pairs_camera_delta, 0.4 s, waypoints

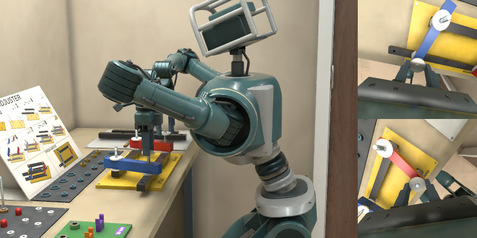R -47 41 1733, 2 98 21, 83 -14 54, 39. L -90 91 1503, 3 98 21, 18 -21 96, 39. Base. Camera 516, -2 -98 -21

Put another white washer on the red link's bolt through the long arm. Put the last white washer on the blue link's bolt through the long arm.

R: position x=+0 y=+9 z=+2 grip=-11 | L: position x=+0 y=+8 z=+1 grip=-11
